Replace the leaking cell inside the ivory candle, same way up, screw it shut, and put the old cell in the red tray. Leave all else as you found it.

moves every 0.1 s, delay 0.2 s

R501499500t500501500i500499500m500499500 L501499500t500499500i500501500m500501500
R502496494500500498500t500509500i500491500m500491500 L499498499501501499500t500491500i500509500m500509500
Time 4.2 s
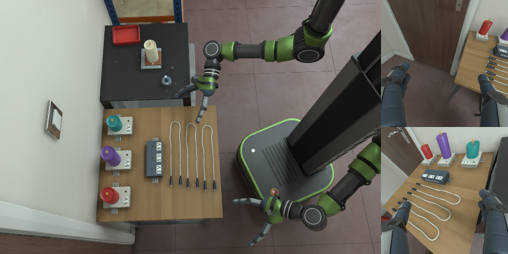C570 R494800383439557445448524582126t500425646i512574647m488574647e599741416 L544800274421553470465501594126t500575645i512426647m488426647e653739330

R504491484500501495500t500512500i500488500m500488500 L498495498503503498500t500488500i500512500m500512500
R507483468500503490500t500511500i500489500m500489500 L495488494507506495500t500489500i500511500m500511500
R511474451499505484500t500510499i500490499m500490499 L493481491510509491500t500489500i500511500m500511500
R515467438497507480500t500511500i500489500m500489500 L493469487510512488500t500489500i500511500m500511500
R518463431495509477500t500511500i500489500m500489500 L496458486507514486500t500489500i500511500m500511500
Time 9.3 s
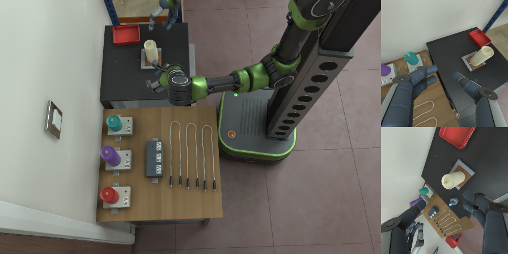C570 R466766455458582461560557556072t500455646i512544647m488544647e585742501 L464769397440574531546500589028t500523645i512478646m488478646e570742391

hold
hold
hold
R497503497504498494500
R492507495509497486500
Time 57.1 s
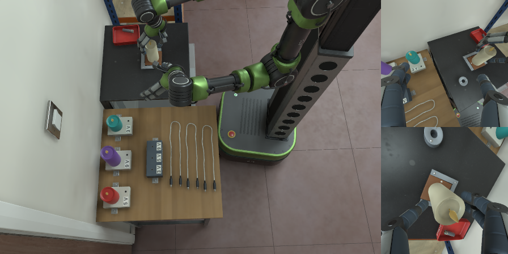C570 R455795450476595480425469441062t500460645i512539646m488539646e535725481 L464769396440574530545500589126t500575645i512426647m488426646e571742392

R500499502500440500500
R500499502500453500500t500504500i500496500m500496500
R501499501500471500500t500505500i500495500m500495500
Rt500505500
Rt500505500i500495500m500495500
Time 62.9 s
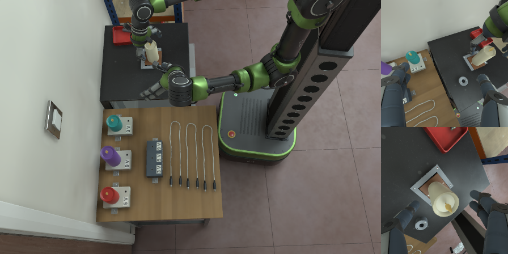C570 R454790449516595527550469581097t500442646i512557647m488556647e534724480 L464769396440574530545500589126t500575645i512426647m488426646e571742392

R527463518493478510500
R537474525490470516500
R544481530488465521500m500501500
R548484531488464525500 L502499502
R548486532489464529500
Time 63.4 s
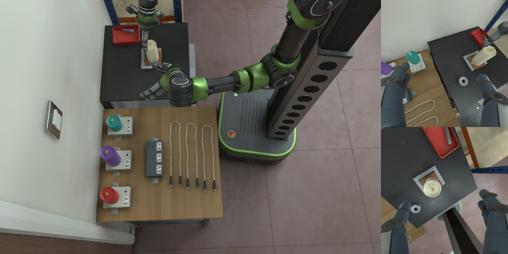C570 R461770453500598521534480592126t500425645i512574646m488573647e546732486 L464769396440574530545500589126t500575645i512426647m488426646e571742392

R547487531490467532500
R545489530491470534500
R539490525492475532500
R531492519494481526500
R520494512496488518500
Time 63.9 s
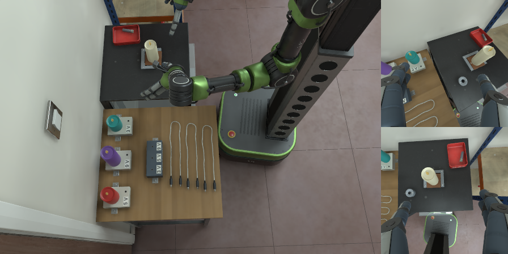C570 R479763465455589495488500599126t500425645i512574646m488574647e582741500 L464769397440574530545500589126t500575645i512426647m488426646e571742392

R510497506
hold
hold
hold
hold
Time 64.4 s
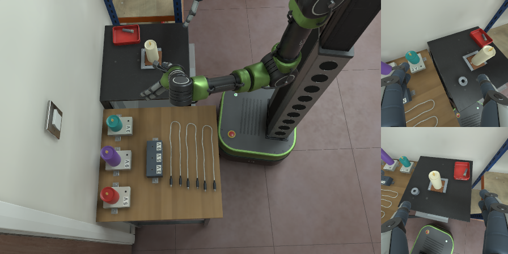C570 R487761470436575480470500596126t500425645i512574646m488574647e600740502 L464769397440574530545500589126t500575645i512426647m488426646e571742392

hold
hold
hold
hold
hold
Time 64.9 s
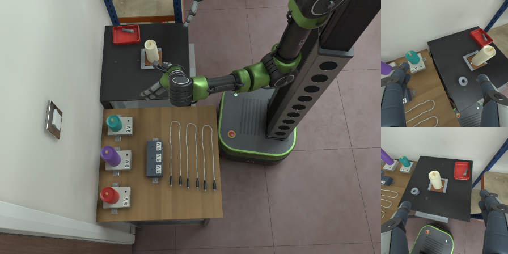C570 R487761470437575481471500596126t500425645i512574646m488574647e600740502 L464769397440574530545500589126t500575645i512426647m488426646e571742392

hold
hold
hold
hold
hold
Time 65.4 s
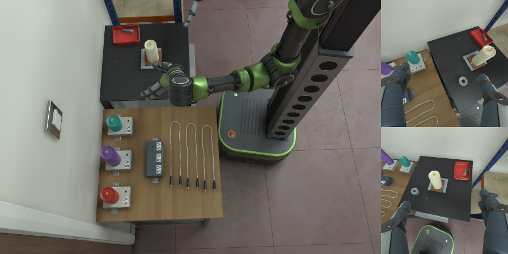C570 R487761470437575481471500596126t500425645i512574646m488574647e600740502 L464769397440574530545500589126t500575645i512426647m488426646e571742392

hold
hold
hold
hold
hold
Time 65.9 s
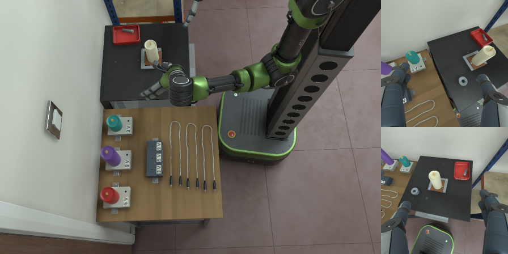C570 R487761470437575481471500596126t500425645i512574646m488574647e600740502 L464769397440574530545500589126t500575645i512426647m488426646e571742392

done
